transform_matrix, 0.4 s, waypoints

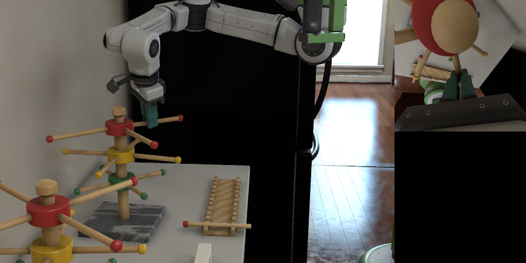R 803 -6 279, -11 -32 -94, 33 -91 27, 11. Base. Camera 1015 1442 671, -22 -94 -28, -97 23 -1
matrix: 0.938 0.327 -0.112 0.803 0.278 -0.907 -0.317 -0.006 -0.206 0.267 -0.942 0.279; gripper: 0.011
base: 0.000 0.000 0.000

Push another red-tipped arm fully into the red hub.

matrix: 0.913 0.327 -0.243 0.808 0.358 -0.929 0.097 -0.007 -0.194 -0.175 -0.965 0.279; gripper: 0.000
base: 0.000 0.000 0.001
